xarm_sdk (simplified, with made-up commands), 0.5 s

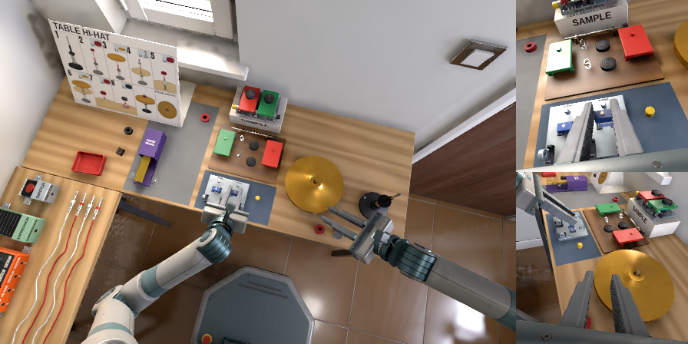R 491 -106 154, 34 72 -60, 90 -43 0, 26. L 509 193 61, 72 4 -69, -1 -100 -6, 25. Base. Camera 313 74 1051, 27 6 -96, 25 -97 1
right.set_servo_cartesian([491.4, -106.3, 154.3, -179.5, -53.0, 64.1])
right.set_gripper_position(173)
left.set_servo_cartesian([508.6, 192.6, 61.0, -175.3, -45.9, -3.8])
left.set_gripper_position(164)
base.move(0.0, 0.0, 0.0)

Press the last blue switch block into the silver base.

right.set_servo_cartesian([491.3, -106.4, 154.3, -179.6, -53.0, 64.1])
left.set_servo_cartesian([509.4, 192.8, 51.9, -175.2, -45.9, -3.8])
left.set_gripper_position(0)
